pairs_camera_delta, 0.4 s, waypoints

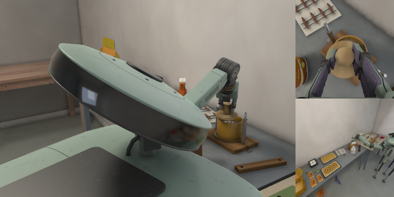R 346 37 1227, 22 59 77, 94 8 -33, 33. Base. Camera 621, -3 -94 -33

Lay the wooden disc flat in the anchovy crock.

position x=+20 y=+3 z=+14 rotation rx=-0.1 ry=-0.2 rz=+0.5 grip=-14 | base forward=+0 left=+0 turn_left=+0.0
